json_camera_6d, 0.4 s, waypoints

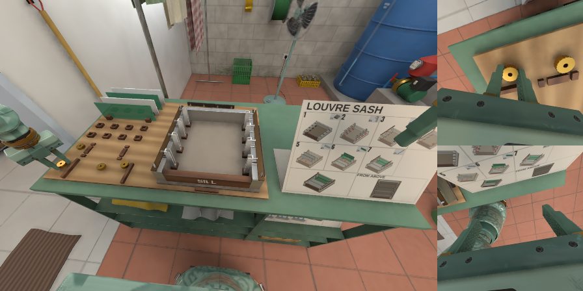R 388 -8 252, 1 65 76, 99 7 -7, 110. L -586 67 541, 1 64 77, 57 -63 52, 24. Base. Head 5 50. Camera 1246, 0 -64 -77
{"right": {"position": [0.388, -0.008, 0.252], "rotation": [0.101, -0.757, 0.646, 0.995, 0.073, -0.070], "gripper": 0.110}, "left": {"position": [-0.586, 0.067, 0.541], "rotation": [-0.818, -0.437, 0.373, 0.575, -0.629, 0.524], "gripper": 0.024}, "base": [0.000, 0.000, 0.000], "head": [0.094, 0.871]}

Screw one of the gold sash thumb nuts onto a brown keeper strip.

{"right": {"position": [0.389, -0.008, 0.252], "rotation": [0.101, -0.757, 0.646, 0.995, 0.073, -0.070], "gripper": 0.110}, "left": {"position": [-0.556, 0.050, 0.513], "rotation": [-0.816, -0.441, 0.374, 0.578, -0.628, 0.522], "gripper": 0.000}, "base": [0.000, 0.000, 0.000], "head": [0.094, 0.871]}
